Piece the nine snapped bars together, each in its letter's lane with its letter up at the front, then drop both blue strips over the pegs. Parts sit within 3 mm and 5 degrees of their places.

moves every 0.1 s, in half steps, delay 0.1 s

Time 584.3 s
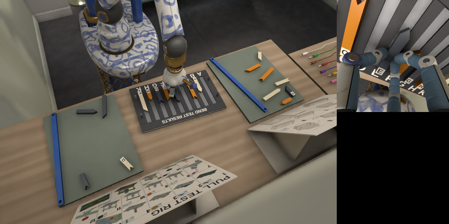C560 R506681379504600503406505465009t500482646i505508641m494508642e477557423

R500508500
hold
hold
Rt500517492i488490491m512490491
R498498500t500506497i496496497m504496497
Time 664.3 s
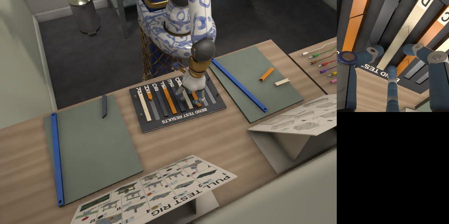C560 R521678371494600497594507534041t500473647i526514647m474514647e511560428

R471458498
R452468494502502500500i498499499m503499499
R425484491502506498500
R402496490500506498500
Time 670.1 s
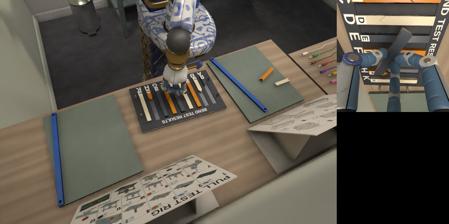C560 R508670373500600503475503403009t500482645i506508641m494508641e517557434

R601500516500584498500
R599504516500580498500
R588510512500570498500
R570516512502558498500
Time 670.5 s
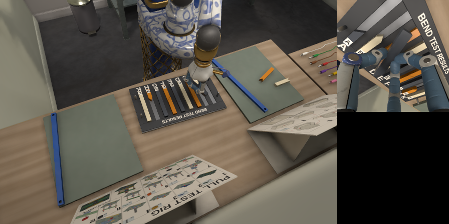C560 R531670377502600502423503437009t500482645i506508641m494508641e527556438

R547516509500540498500
R527512505500524500500
R513506503500512500500
hold
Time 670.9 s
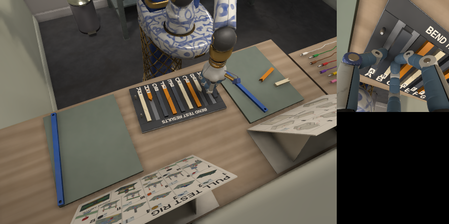C560 R543674379503600502406503465009t500482645i506508641m494508641e533557438

R500498500500500498500
hold
hold
R502516498502498498500
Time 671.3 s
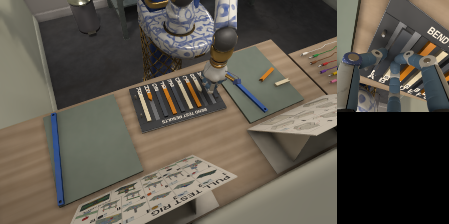C560 R544674379504600501406504467009t500482645i506508641m494508641e533557438

R504530497
R504532497502500500500
R500526500
R498518502
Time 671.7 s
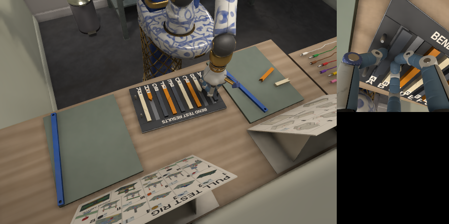C560 R544679378505600503406505466009t500482645i506508641m494508641e535559434

R499512504
R499508504
R500506502
hold
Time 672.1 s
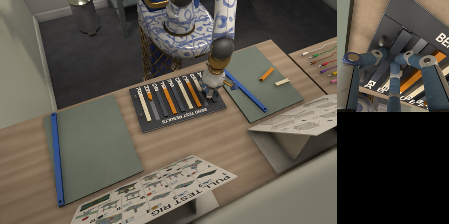C560 R544682379505600503406505466009t500482645i506508641m494508641e535561433

hold
R500500500t500517492i488490491m511490491
Rt500506498i496496498m504496498
R498498500t500499500i501500500m499500500
Rt500499500i501500500m499500500
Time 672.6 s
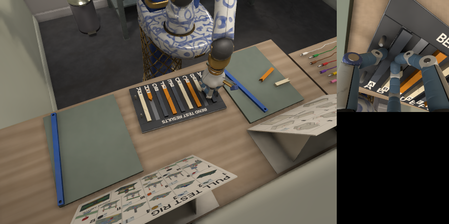C560 R544682379505600503406505466010t500482646i506509642m494509642e535561432

Rt500498500i502501500m499501500
Ri502501500m498501500
Rt500495500i507503501m493503501
Rt500493500i511503503m489503503
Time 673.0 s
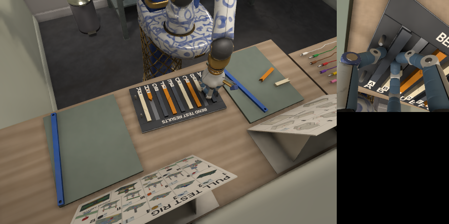C560 R544682379505600503406505466015t500479646i508510642m492510642e535561433

Rt500494500i511503503m488503503
Rt500498500i509502503m491502503
R500496500i506501502m494501502
R500484500i505501502m495501502
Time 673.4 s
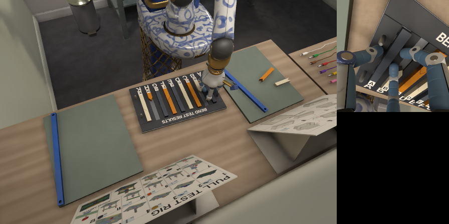C560 R544682379505600503406505466032t500473646i518513645m481513645e535561433

R502470500
R504456499500498500500
R513452501500492500500
R532460506500482500500
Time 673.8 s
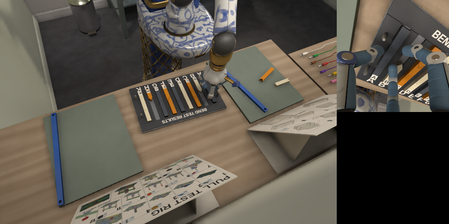C560 R544676379505600502406505465037t500473646i523514646m477513647e534558436

R557472511500470500500
R584488513500454500500
R604498517500442500500
R617500521500436500500
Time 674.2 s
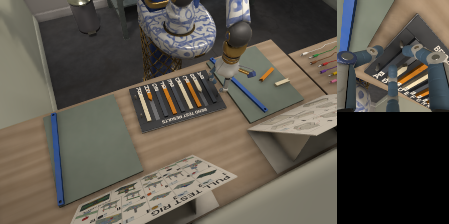C560 R556670381504600503417505444037t500473646i523514647m477514647e535557440

R623500524500432500500
R623500524500432500500
R623500522500432498500
R623500522500432498500
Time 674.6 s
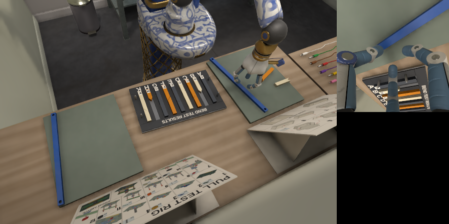C560 R583670386501600504455504411037t500473646i523514647m477514647e545561439

R621502522498432498500
R621504522500434498500
R615508521500438498500
R597516517500446498500
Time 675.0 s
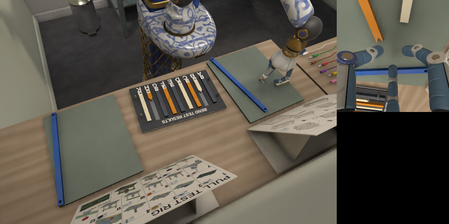C560 R610670391499600504506504400037t500473646i523514647m477514647e557570436

R575520515500458498500
R549520510499472496500
R527514505499484496500
R510506500
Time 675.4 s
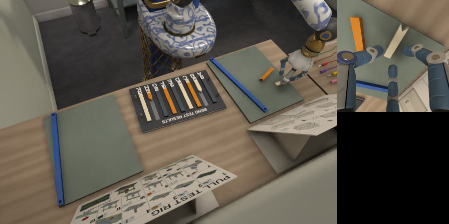C560 R627674395498600503538504408037t500473646i523514647m477514647e566579434

hold
hold
hold
hold
R500512500
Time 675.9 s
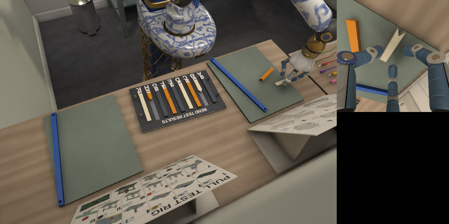C560 R629675395499600503541503409037t500473646i523514647m477514647e567580434

R500524500500498500500
R500530500
R498530500
R498522500
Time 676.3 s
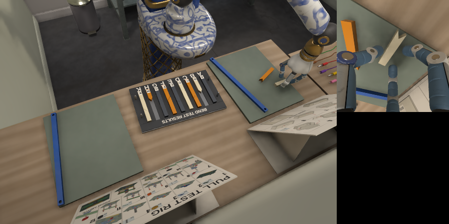C560 R629679395499600503542503409037t500473646i523514647m477514647e568582433

R500512500
R500506500
hold
hold
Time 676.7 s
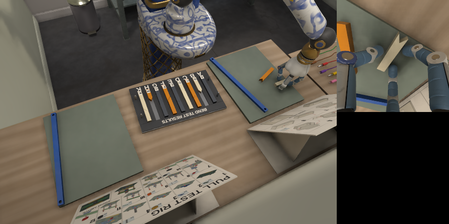C560 R629683395499600503542503409037t500473646i523514647m477514647e569583432

R500498500t500502500i498498500m503498500
Rt500507500i493496500m507496500
Rt500511500i490494500m510494500
Rt500503499i496497498m505497498
Rt500510496i487492493m514492493
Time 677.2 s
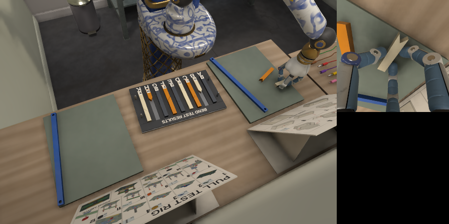C560 R629682395499600503542503409023t500480647i517510647m483510647e569583432

Rt500517491i479487486m522487486
Rt500522488i475485482m525485482
R500496500t500522488i482486486m518486486
R500486500t500523488i483486487m516486487
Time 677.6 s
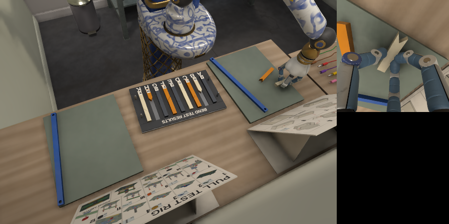C560 R629682395499600503542503409009t500481645i506508641m495508642e569583432

R498472500
R496458501500498500500
R491452498500496500500t500522489
R472458494500488500500
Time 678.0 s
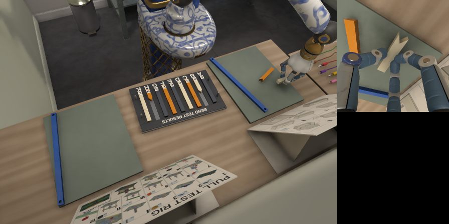C560 R628675395499600503543503410009t500482645i506508642m495508642e567580433

R449468488500476502500
R421480482500462502500t500522488
R397494476500450500500
R382498473500444500500
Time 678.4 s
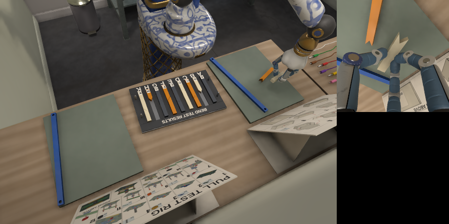C560 R614670391498600502562503422009t500482646i506508642m495508642e559573433

R374498471500440502500
R372498471500438502500
R371500469500438502500
R371500469500438502500
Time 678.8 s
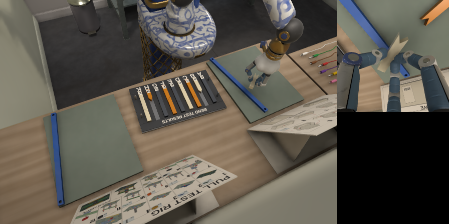C560 R586670385498600501591503458009t500482646i506508642m495508642e542563432

R371500469500438502500
R372500471500438502500
R376502473500440502500
R393508475500448502500
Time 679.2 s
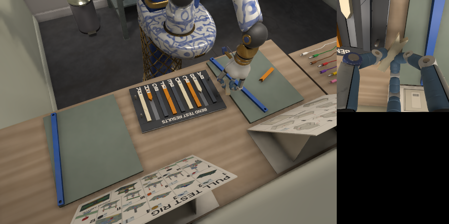C560 R558670378497600500600503504009t500482646i506508642m495508642e527558432

R412516479500458502500
R442516485498470502500
R466512493498482502500
R485506497500492502500
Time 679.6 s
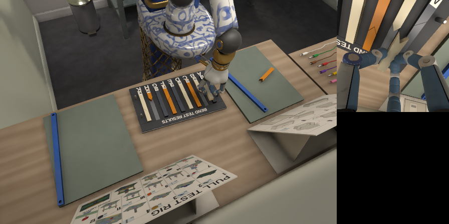C560 R541673374497600498595504532009t500482646i506508642m495508642e518558431

hold
R500500500
hold
R500502500
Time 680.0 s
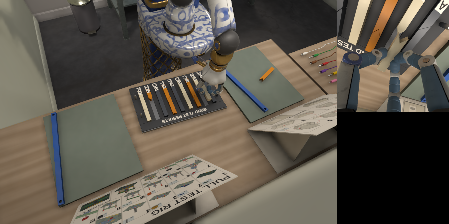C560 R540674374496600499594504534009t500482646i506508642m495508642e517558431

R499516496498500502500
R499530494497500505500
R499532496
R500526500
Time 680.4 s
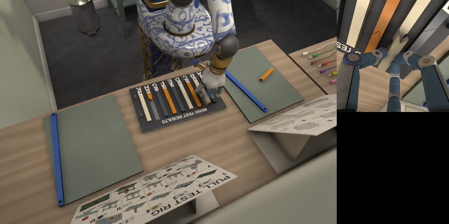C560 R539678373494600498594507534009t500482646i505508642m495508642e518560428

R499516504
R497510507
R499510504
R500510502
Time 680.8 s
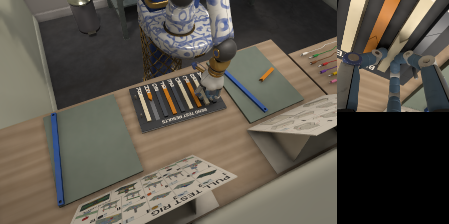C560 R539682374494600497594507534009t500482646i505508642m495508642e519561426

hold
hold
R500502500t500511495i491492494m509492494
R500500500t500499500i499500500m501500500
Ri501500500m499500500
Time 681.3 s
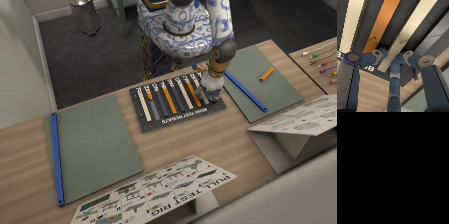C560 R539683374494600497594507534009t500482646i506508642m495508642e519561426

Rt500499500i501501500m499501500
Rt500498500i502501500m498501500
Rt500497500i502501500
Rt500492500i511503501m489503501
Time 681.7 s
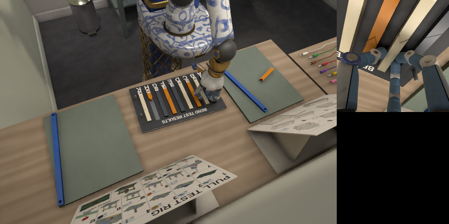C560 R539682374494600497594507534014t500480646i507510643m493510643e519561426

Rt500491501i514503503m487503503
Rt500491501m488503503
Rt500493501i509502503m491502503
Ri507502503m492502503
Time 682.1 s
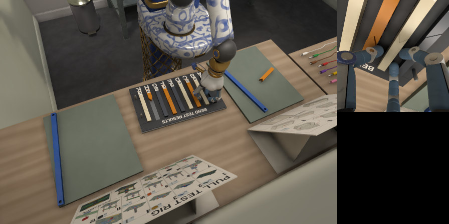C560 R539682374494600497594507534030t500473646i518512644m483512644e519561426

Ri507502502m492502502
Ri507503502m492503502
Ri507503502m493503502
Rt500498501
